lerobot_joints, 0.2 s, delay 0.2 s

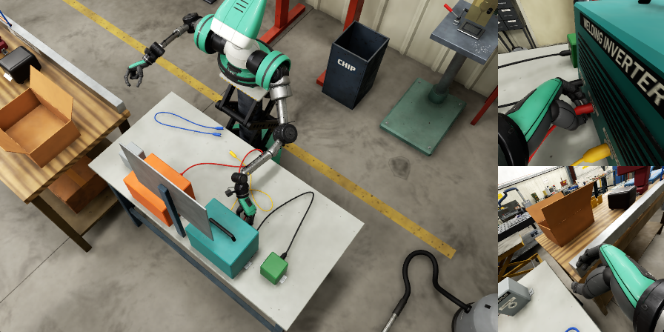R joints -38 49 43 137 32 -51 102, 443 -405 194, 71 41 -57, 50 -87 0, 32, tips 15 23 125, 24 70 125, 6 71 125, -10 40 66, -21 39 60. L joints 46 43 -30 69 11 -73 114, 646 499 64, 55 -2 -83, 2 -100 4, 17, tips 10 -30 124, 25 -60 125, 6 -64 126, -10 -43 56, -22 -42 51. Torso joints 289. Base. Camera 1181 1014 1936, -37 -32 -87, -64 77 -1
{"right_j1.pos": -37.9, "right_j2.pos": 49.1, "right_j3.pos": 42.9, "right_j4.pos": 137.0, "right_j5.pos": 32.2, "right_j6.pos": -50.8, "right_j7.pos": 102.3, "right_grip.pos": 34, "right_thumb_x.pos": 14.6, "right_thumb_y.pos": 23.1, "right_thumb_z.pos": 124.6, "right_index_x.pos": 23.6, "right_index_y.pos": 70.2, "right_index_z.pos": 125.1, "right_middle_x.pos": 6.5, "right_middle_y.pos": 70.8, "right_middle_z.pos": 125.5, "right_ring_x.pos": -10.0, "right_ring_y.pos": 40.2, "right_ring_z.pos": 66.1, "right_little_x.pos": -21.5, "right_little_y.pos": 39.0, "right_little_z.pos": 59.6, "left_j1.pos": 45.9, "left_j2.pos": 43.1, "left_j3.pos": -30.3, "left_j4.pos": 69.2, "left_j5.pos": 10.6, "left_j6.pos": -72.7, "left_j7.pos": 113.8, "left_grip.pos": 17, "left_thumb_x.pos": 10.1, "left_thumb_y.pos": -30.4, "left_thumb_z.pos": 124.1, "left_index_x.pos": 25.4, "left_index_y.pos": -59.9, "left_index_z.pos": 124.7, "left_middle_x.pos": 5.6, "left_middle_y.pos": -64.5, "left_middle_z.pos": 125.8, "left_ring_x.pos": -10.2, "left_ring_y.pos": -42.9, "left_ring_z.pos": 55.6, "left_little_x.pos": -22.0, "left_little_y.pos": -41.8, "left_little_z.pos": 50.7, "t1.pos": 289.3, "forward.pos": 0.0, "left.pos": 0.0, "turn_left.pos": 0.0}

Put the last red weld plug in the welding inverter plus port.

{"right_j1.pos": -37.9, "right_j2.pos": 49.1, "right_j3.pos": 42.9, "right_j4.pos": 137.0, "right_j5.pos": 32.2, "right_j6.pos": -50.8, "right_j7.pos": 102.3, "right_grip.pos": 33, "right_thumb_x.pos": 14.7, "right_thumb_y.pos": 23.1, "right_thumb_z.pos": 124.6, "right_index_x.pos": 23.4, "right_index_y.pos": 70.0, "right_index_z.pos": 125.1, "right_middle_x.pos": 6.5, "right_middle_y.pos": 70.8, "right_middle_z.pos": 125.5, "right_ring_x.pos": -10.1, "right_ring_y.pos": 40.5, "right_ring_z.pos": 65.6, "right_little_x.pos": -21.0, "right_little_y.pos": 39.1, "right_little_z.pos": 58.9, "left_j1.pos": 46.0, "left_j2.pos": 43.0, "left_j3.pos": -30.4, "left_j4.pos": 69.1, "left_j5.pos": 10.7, "left_j6.pos": -72.6, "left_j7.pos": 113.6, "left_grip.pos": 34, "left_thumb_x.pos": 13.2, "left_thumb_y.pos": -21.9, "left_thumb_z.pos": 123.9, "left_index_x.pos": 25.1, "left_index_y.pos": -71.1, "left_index_z.pos": 124.6, "left_middle_x.pos": 5.8, "left_middle_y.pos": -72.8, "left_middle_z.pos": 125.5, "left_ring_x.pos": -10.2, "left_ring_y.pos": -41.9, "left_ring_z.pos": 57.6, "left_little_x.pos": -21.3, "left_little_y.pos": -41.0, "left_little_z.pos": 51.7, "t1.pos": 289.3, "forward.pos": -0.1, "left.pos": 0.0, "turn_left.pos": 0.0}
